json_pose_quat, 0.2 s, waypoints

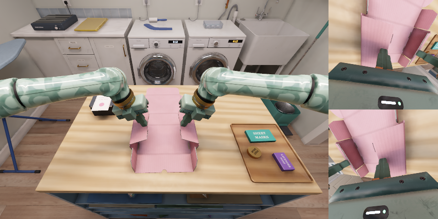R 469 -77 116, 1 35 -94, 0 -94 -35, 0. L 469 78 117, 1 -35 -94, 0 -94 35, 0. Base. Head 0 47. Camera 132 0 554, 68 0 -73, 0 -100 0
{"right": {"position": [0.469, -0.077, 0.116], "rotation": [0.177, -0.984, -0.001, -0.004], "gripper": 0.000}, "left": {"position": [0.469, 0.078, 0.117], "rotation": [0.179, 0.984, 0.001, 0.005], "gripper": 0.000}, "base": [0.000, 0.000, 0.000], "head": [-0.001, 0.821]}

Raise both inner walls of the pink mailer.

{"right": {"position": [0.468, -0.119, 0.139], "rotation": [0.099, -0.995, 0.001, -0.004]}, "left": {"position": [0.468, 0.121, 0.138], "rotation": [0.100, 0.995, 0.003, 0.004]}}
